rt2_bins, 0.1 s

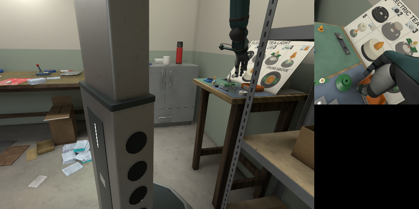R 652 -3 880, 1 0 -100, 100 -3 1, 15, tips 15 26 125, 16 68 125, 6 43 74. Base. Camera -270 -431 1034, 58 73 -36, 79 -61 2

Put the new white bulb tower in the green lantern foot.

0 119 143 130 127 128 135 217 128 128 128 128 128 128 128 128 128 128 128 128
